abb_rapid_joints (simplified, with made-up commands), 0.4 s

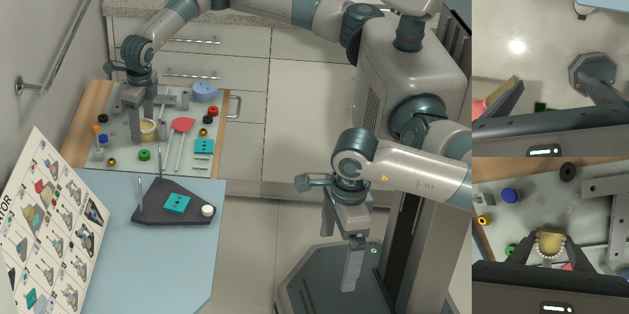R joints 91 42 -98 90 -89 83 -100, 662 -271 7, 0 0 -100, -53 -85 0, 68. L joints 18 114 1 123 120 -93 30, 355 486 254, 0 0 -100, 0 -100 0, 128. Torso joints 607. Base. Camera 757 1380 1319, -16 -74 -65, -98 19 3
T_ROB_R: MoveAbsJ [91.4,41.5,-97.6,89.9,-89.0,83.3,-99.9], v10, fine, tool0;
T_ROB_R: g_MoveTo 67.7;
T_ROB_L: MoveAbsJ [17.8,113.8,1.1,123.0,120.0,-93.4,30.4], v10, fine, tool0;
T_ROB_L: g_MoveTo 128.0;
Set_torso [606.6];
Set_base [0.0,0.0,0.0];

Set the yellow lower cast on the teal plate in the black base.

T_ROB_R: MoveAbsJ [92.7,41.6,-97.1,90.1,-88.1,84.7,-99.9], v20, fine, tool0;
T_ROB_R: g_MoveTo 57.5;
T_ROB_L: MoveAbsJ [17.9,113.8,1.1,123.0,120.0,-93.5,30.4], v10, fine, tool0;
Set_base [-0.1,0.1,0.0];
